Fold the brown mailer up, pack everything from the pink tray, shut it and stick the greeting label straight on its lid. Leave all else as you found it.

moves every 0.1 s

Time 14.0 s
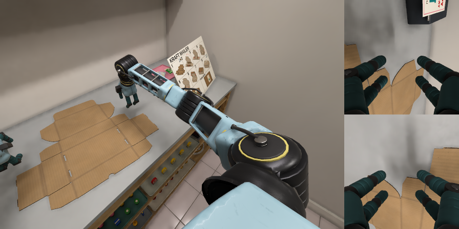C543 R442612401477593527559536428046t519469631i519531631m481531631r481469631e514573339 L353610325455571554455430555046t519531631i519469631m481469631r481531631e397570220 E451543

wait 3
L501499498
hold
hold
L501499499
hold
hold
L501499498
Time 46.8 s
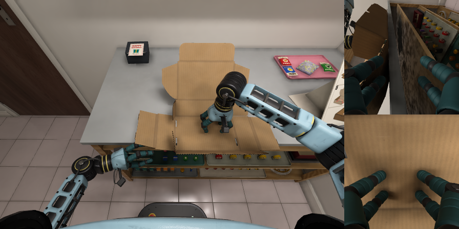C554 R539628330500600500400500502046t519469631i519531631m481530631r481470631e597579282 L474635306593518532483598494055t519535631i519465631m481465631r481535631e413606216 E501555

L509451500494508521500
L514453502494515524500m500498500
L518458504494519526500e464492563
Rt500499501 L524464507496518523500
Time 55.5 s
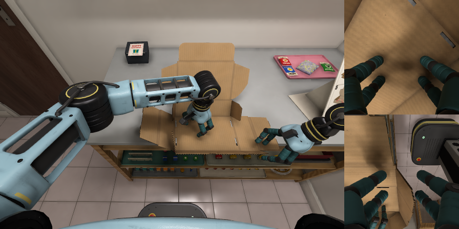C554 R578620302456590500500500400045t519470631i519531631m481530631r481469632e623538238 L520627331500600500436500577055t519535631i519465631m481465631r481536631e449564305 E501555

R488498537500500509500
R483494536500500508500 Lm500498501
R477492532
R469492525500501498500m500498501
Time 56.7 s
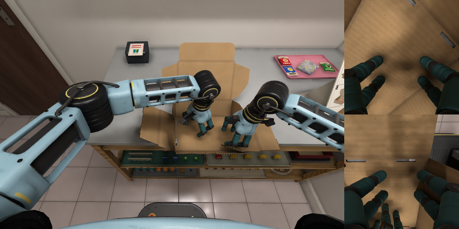C554 R551624316486599500500500400045t519470631i519531631m481528631r481469632e614570264 L521627331500600500436500577055t518535631i519464631m481464631r481535631e449563305 E501555

R517481509500500509500
R529468516500500519500m500502500
R535461518500500526500m500502499 Lm500498500
R539460519500500531500m500501500
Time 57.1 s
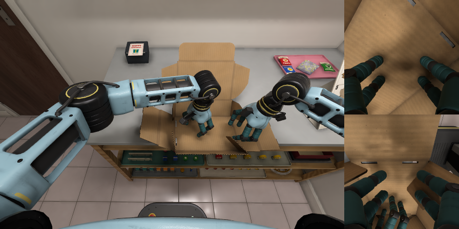C554 R558615320470595500500499400045t519470631i519531631m481530631r481469632e619563258 L521627331500600500437500577055t518535631i519464631m481464631r481535631e449563305 E501555

R544462519500500534500 Lm500498500
R539470517501500530500
R525481511
R511492505501500509500
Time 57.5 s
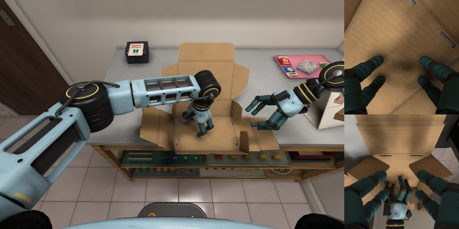C554 R569604325440580500500500400045t519470631i519531631m481531631r481469632e621557252 L520627331500600500437500577055t518536631i519465631m481464631r481535631e449563305 E501555

Lr500500501
Li500497500
hold
hold
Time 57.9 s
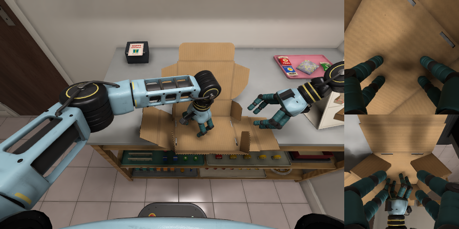C554 R570604325438579500500500400045t519470631i519531631m481531631r481469632e622556251 L520627331500600500437499577055t518535631i519464631m481464631r481535631e449563305 E501555

hold
R499500504500501511500t500488500i500512500m500512500r500489500 L499487499t500489500i500511501m500511501r500488500
R498502507500501522500t500476500i500524500m500524500r500477500 L498464498499499499500t500488500
R496509507500501526500t500467500i500533500m500534500r500467500 L491444496500496499500i500512500m500512500
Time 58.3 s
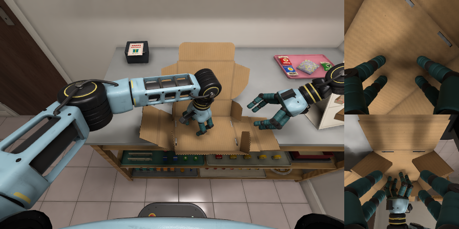C554 R570604326431572500500500400065t519459632i519540631m481540632r481460632e621557250 L520624330500600500436500577041t518528632i519471632m481471632r481528632e448562304 E501555

R493516503501501523500m500526499r500474499 L480437491500491499500t500489497i500517495m500517495r500483495
R492515499501501514500t500487499 L466441487500485500500t500498499i500503499m500503499r500497499
L456446485499479499500t500501500r500501500
Ri500502500 L449452485498476499500
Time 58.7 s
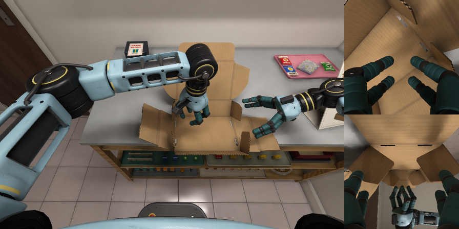C554 R567608327417556501499500400112t519434631i519565631m481565631r481435631e620562251 L511604327501600501426500567026t518522630i519479630m481479630r481520630e436554307 E501555

L445458486497475497500
R500500499500500500500 L438474491495475491500
R500500499 L432491495493475483500
L426504499492475478500
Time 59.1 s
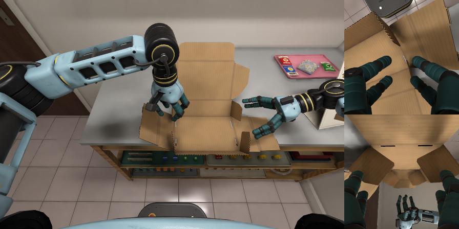C554 R568608327417556501499500400112t519434631i519566631m481566631r481435631e620562251 L495594324507600499412507546030t518523631i519477631m481477631r481523631e414553303 E501555

L424509500492475476500
L424510500492475476500
L427512499492477475500
L438521499493481473500
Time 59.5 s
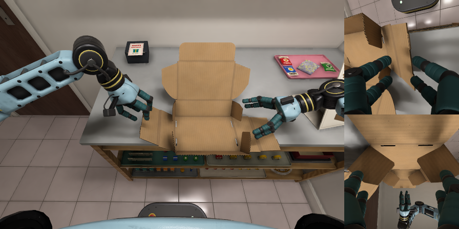C554 R568608327417556501499500400112t519434631i519566631m481566631r481435631e621562251 L468597324539592497409539514030t518523631i519477631m481477631r481523631e385559282 E501555

L452532499494486470500
L468543500496492467500
R498500499 L484548500498496466500
R491501500500500502500 L506543501500498471500
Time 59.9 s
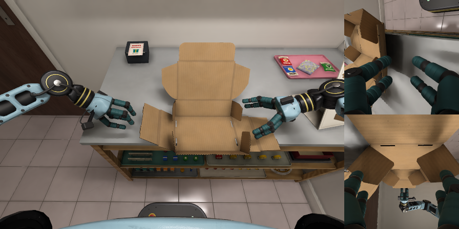C554 R568608327417556501499500400112t519434631i519566631m481566631r481435631e621562251 L457609324570571498429570501031t518523631i519477631m481477631r481523631e375561263 E501555

R483502499500500504500 L525533500501498478500
R478503499500500506500 L527519499501499487500
R477504499500500506500
R483507499 L507502498
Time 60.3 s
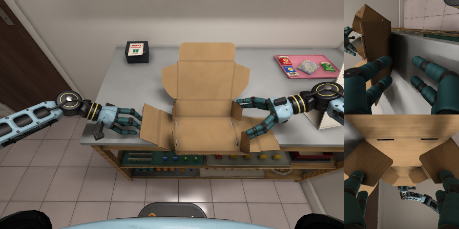C554 R562609327414552501499500400112t519434631i519566631m481566631r481435631e620564252 L464617324583556499444583501030t518523631i519477631m481477631r481523631e376567263 E501555

R491511498
R497515499
R501516499
R501511499
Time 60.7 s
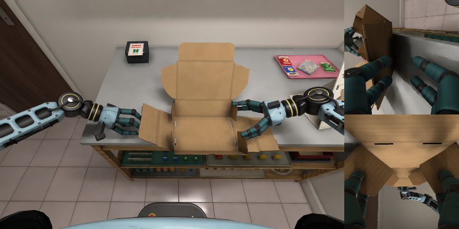C554 R560613327413550501499500400112t519434631i519566631m481566631r481434631e619567253 L464617324583556499444583501030t518523631i519477631m481477631r481523631e377568263 E501555

hold
hold
hold
hold
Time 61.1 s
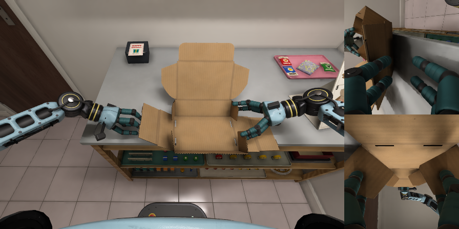C554 R560613327413550502498501400112t519433631i519566631m481565631r481433630e619567253 L464617325583556499444583501030t518523631i519477631m481477631r481523631e377568264 E501555

Rr500502501
Rm500502500 L501499499
hold
Rr500503502 L501499499
Rt500501501
Rm500502499r500504502
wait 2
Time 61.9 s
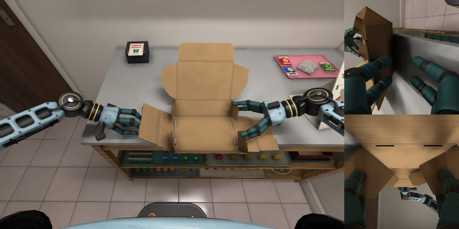C554 R560613328413550502498501400112t519434631i519566631m481565632r481432631e619567253 L464617324583556499444583501030t518523631i519477631m481477631r481523631e377568264 E501555

R499507498t500513500i500488500m500489500r500514501 L509491500500500499500t500512500i500488500m500487500r500513500
R499509497r500514500 L517482500500500498500
R499510497i500488500m500490499 L523476500500500497500
R498510496t500512500i500488500m500492499r500509499 L525475500500500497500i500495500m500495500
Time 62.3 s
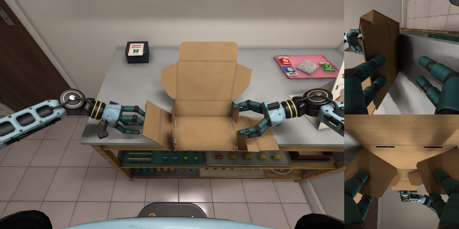C554 R560614328413550503498502400100t519442631i519557631m481553632r481446632e619567253 L469613325584554499446584501051t518534631i519467631m481467631r481534631e377568265 E501555

R498511497498499500500t500508501i500495501m500499499r500501500 L528479500500500497500
R497511497t500515502i500480502m500485501r500517501 L531483500500500497500
R497512497t500528500i500462497m500468496r500533496 L533486500500500496500
R496513497t500536497i500450490m500457489r500544489 L532488500
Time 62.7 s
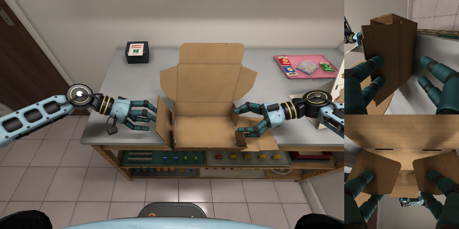C554 R560615327414550503498503400072t519453631i519542632m481535632r481469632e619567253 L479606325586551499449586501054t518535631i519465631m481465631r481536631e380569270 E501555

R496511498t500531495r500529490 L523491500
R497506498t500509498i500489497m500493498r500503499 L512495499
R498503497t500490502i500515505m500517505r500482506 L504497498500500499500
R499503496t500489504i500521507m500520507r500477508 Lm500498500
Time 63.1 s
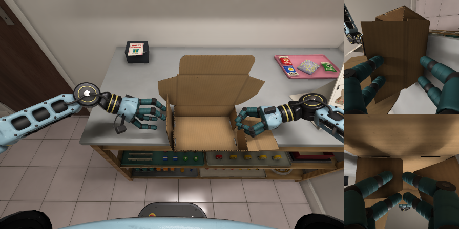C554 R559618326413550501499501400013t519479628i519509625m481509625r481493624e618568252 L484604324586550499450586500054t518535631i519465631m481465631r481536631e382570271 E501555

R499504498t500484502i500528504m500530504r500463505
R500505499t500483501i500526502m500534501r500457501
R501501500500500500500t499484500m500538500r500454498 Lm500498501
Rt499486500m500539498r500453495
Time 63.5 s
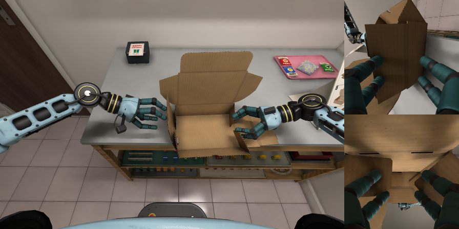C554 R559619326414550501499501400067t519458631i519541631m481539631r481460632e619569254 L485604325587549499451587500054t518535631i519465631m481464631r481536631e383570273 E501555

R501500502t499494500i500506500m500518498r500467492
Rt500499500m500497500
Rt500502500i500506500m500489502r500488496
Rt500503500i500506499m500489501r500495498
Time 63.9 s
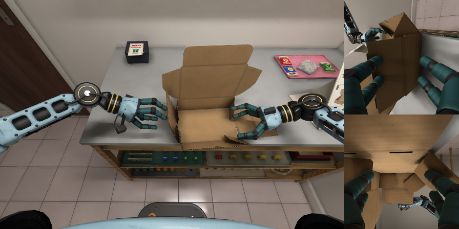C554 R559618326413550501499501400076t519451631i519543632m481552630r481435627e619569253 L485604324587550499450587500054t518535631i519465631m481464632r481536631e382570272 E501555

Rt500504500i500506499r500501500 Lm500500499
Ri500506499m500497500r500505501
Rt500503500r500508502
Rt500503500r500510502
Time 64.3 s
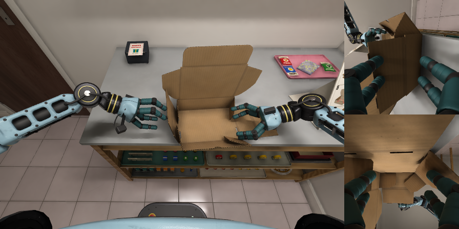C554 R559618326413550501499501400075t519454631i519546631m481546631r481439628e618569253 L485604324587550499450587500054t518535631i519465631m481465631r481536631e382570272 E501555

Rr500511502
R500502498499500500500r500511502 L499499498
R500505497498501500500t500499500r500510502 L499500498
R500506497r500508501 Lm500499500
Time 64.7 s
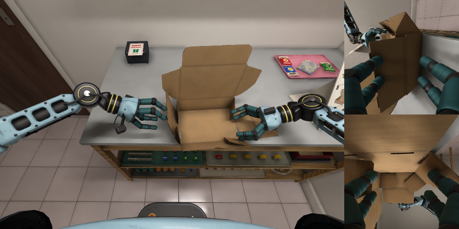C554 R559619326413550501499500400075t519456631i519547631m481546631r481450630e618569253 L484604324587550499450587500054t518535631i519465631m481465631r481536631e382570271 E501555

R500506497r500507501 L499500499m500499501
Ri500501500
Rr500503501
Rt500499501
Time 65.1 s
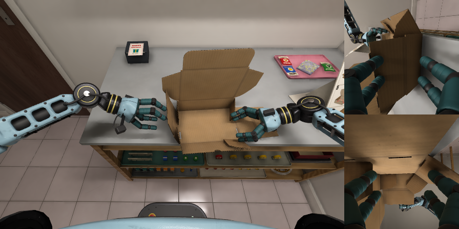C554 R559620325413550501498499400076t519455631i519548631m481546631r481457631e618569253 L484604324587550499450587500054t518535631i519465631m481464631r481536631e382570271 E501555

Ri500499500r500500501
Rr500499500
Rr500498500
Rr500497499
Rr500496499
Rt499500499i500499500 L499500499
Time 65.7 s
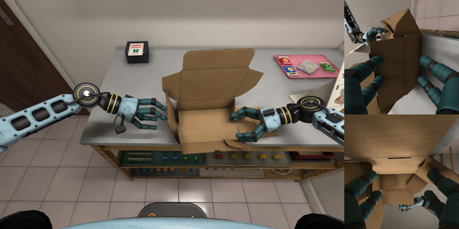C554 R559620325413550501498499400076t519454632i519546631m481546631r481458631e618569253 L484604324587550499450587500054t518535631i519465631m481464631r481536631e382570272 E501555

Rr500495499
Rr500494499 Lm500500499
Ri500500501r500494500
Rr500493500
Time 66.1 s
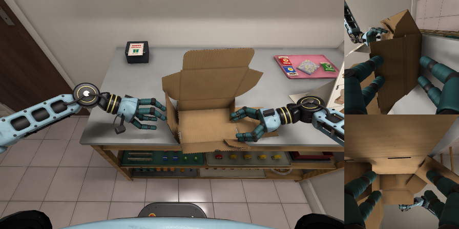C554 R559620325413550501498499400075t518454631i519545631m481546631r481457631e618569253 L484604324587550499450587500054t518535631i519465631m481465631r481536631e381570271 E501555

L500500499
Rt501500500
Rr500493499
R504498501t501489500i500514499m500511500r500480498 L494504499500499501500t500498500i500503500m500503500r500497500
R512493503t500480501i500527498m500520501r500468496 L483511500501496503500t500493499i500511499m500511499r500489499
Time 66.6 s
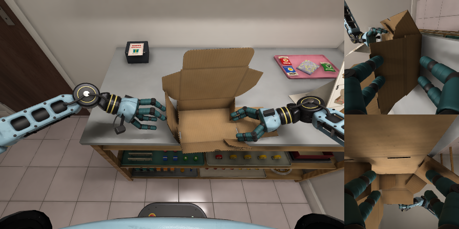C554 R559620325413550501498499400077t519452631i519545632m481548631r481455631e618569253 L484604324587550499450587500054t518535631i519465631m481465630r481535631e381570271 E501555

R519488505500500499500t500482500i500529497m500518500r500466494 L473518501501493504500t500487498i500519497m500519497r500481497
R523484507t500487498i500527493r500472491 L469522502500493504500t500500501i500499500m500499500r500501500
R521479511500498497500t500494498i500516493m500504499 L468524503500495504500t500505501i500493501m500493501
R518474517500496495500r500491495 L469526504500497504500
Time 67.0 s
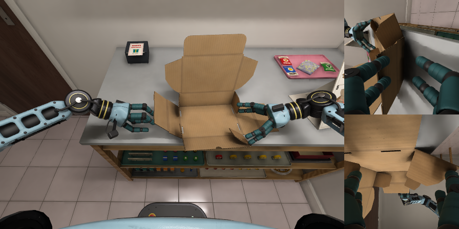C554 R566615327414551501499499400112t519431630i519575628m481565631r481423626e619567253 L474611325584553505447585497043t518530631i519472630m481472630r481529630e378568266 E501555

R514471521500494493500t499499501i500500501r500497499 L475522504500499504500
R512469523501493492500t500502501i500491504r500510505 L485514502
R509473519501494493500t500504501i500489505r500514507 L493506500
Ri500491503r500513505
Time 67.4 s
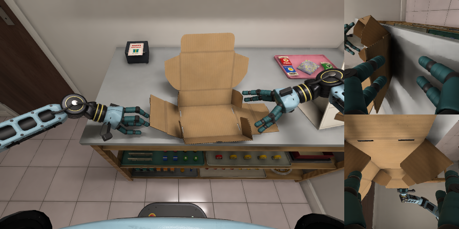C554 R571606334418558495506500400112t519432631i519571630m481566631r481427628e616568261 L468617326583556506444583496050t518533631i519467631m481468631r481533631e377568263 E501555

R502492504
Rr500503501
hold
R500499499
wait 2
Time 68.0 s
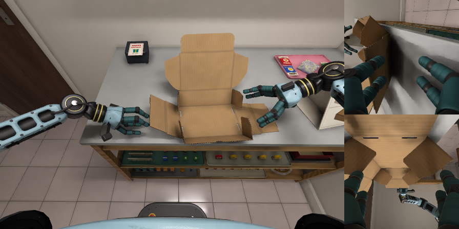C554 R571604336419559494507500400112t519434631i519566631m481566631r481434631e616567262 L468617326582556506444583496050t518533631i519467631m481467631r481533631e377568263 E501555

R500499498
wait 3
Rt500498499i500501499m500502499r500499499
Rt500491496i500509496m500510496r500491496
Rt500481490i500519490m500520490r500481490
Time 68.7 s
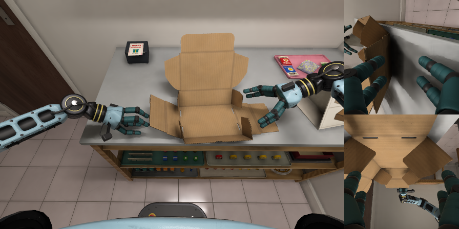C554 R571604335419559494507500400112t519431630i519568630m481568630r481432630e616567262 L468617326582556506444583496050t518533631i519467631m481467631r481533631e377568263 E501555

Rt500476485i500524485m500524485r500476485
Rt500481486i500520485m500520485r500480485
hold
hold
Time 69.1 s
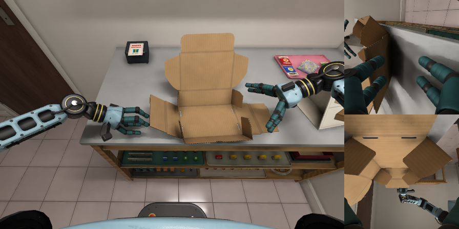C554 R571604335419559494507500400112t519406614i519591615m481593614r481407614e616567262 L468617326582556506444583496050t518533631i519467631m481467631r481533631e377568263 E501555

hold
hold
R490507505500503497500 L501500504t500497500i500504500m500504500r500496500
R480514511500507494500 L502500510t500490499i500515498m500514498r500486498
R477520512500507494500 L503501514t500496499i500506499m500506499r500494499
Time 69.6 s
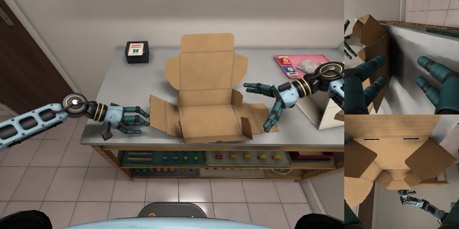C554 R569606337421561496505499400112t519407614i519591616m481594613r481407614e615568263 L468617327582556506444583496042t518530631i519471631m481471630r481529630e377568265 E501555

R481521510501506495500 L504501515500501500500t500501500i500499500m500499500r500501500
R489522505 L504501515t500503501i500494501m500494501r500505501
R494521501 L504501514
R497516499 L503501510
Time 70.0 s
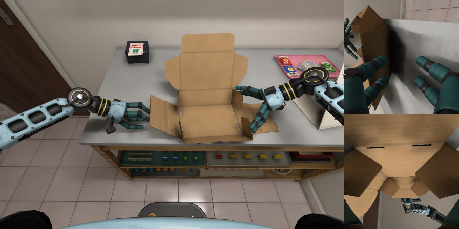C554 R564614340423564500500500400112t519407614i519591616m481594613r481407614e614571264 L469618332582556505444583497043t518530631i519471631m481471631r481529631e380571268 E501555

hold
Ri500504497
Ri500505496 L500499499
hold
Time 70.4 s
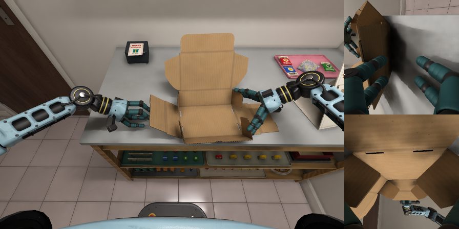C554 R564616340424564501499500400112t519407614i519594613m481594613r481407614e614571264 L470618334582556505444583497043t518530631i519470631m481470631r481530631e381571269 E501555

Ri500501499
Ri500499501
Ri500499501
R500499499t500511507i500489508m500489507r500511507
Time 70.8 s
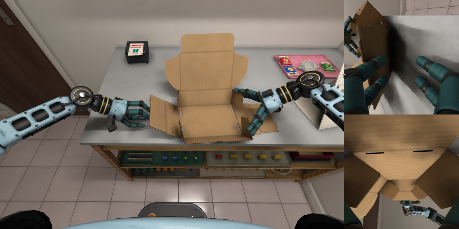C554 R564616340424565501499500400112t519407614i519595613m481594613r481407614e614571264 L470618334582556505444583497043t518530631i519470631m481470631r481530631e381571269 E501555

R501499499t500513509i500486509m500487509r500513509
R501498500t500513508m500487508r500513508
R501499500t500512507i500488507m500504497r500512507
R500499500500499500500t500510506i500488508r500510506
